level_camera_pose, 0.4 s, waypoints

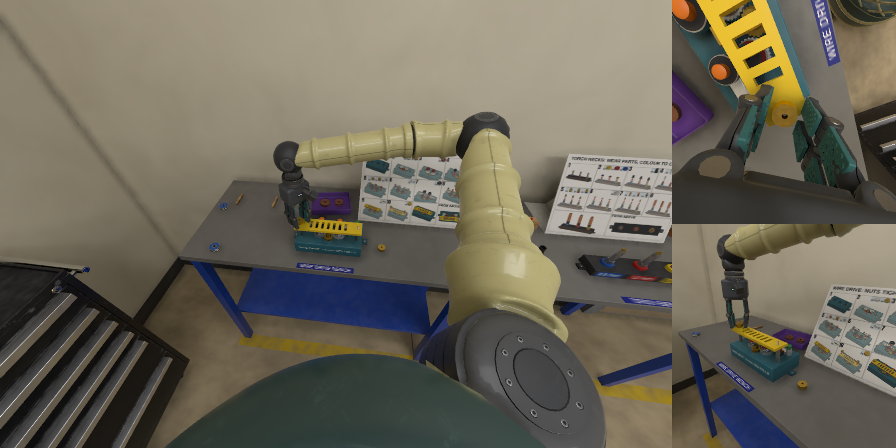R -127 571 598, 0 100 0, -74 0 -68, 36. Base. Head -35 45. Camera 703, 0 71 71, 100 0 0
R468643399500600500426500432036 B500500500 E500500

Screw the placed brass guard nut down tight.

R468643399500600500502500400036
